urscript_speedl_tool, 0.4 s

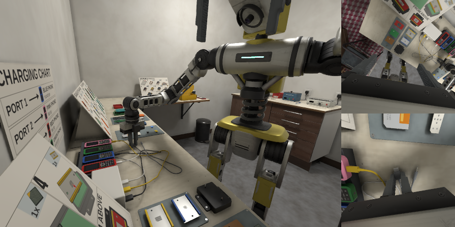R -180 365 695, 0 100 0, 73 0 69, 15. L 104 -67 294, 0 100 0, -73 0 68, 110. Base. Camera 380, 1 28 96, 100 -2 0

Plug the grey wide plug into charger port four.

speedl(in_tool([-0.077, -0.039, -0.131, 0.00, 0.00, -0.45]), a=5) # right
rq_move(255) # right
speedl(in_tool([0.000, 0.000, 0.000, 0.00, 0.00, 0.00]), a=5) # left
rq_move(0) # left
set_base([0.000, 0.000, 0.000])
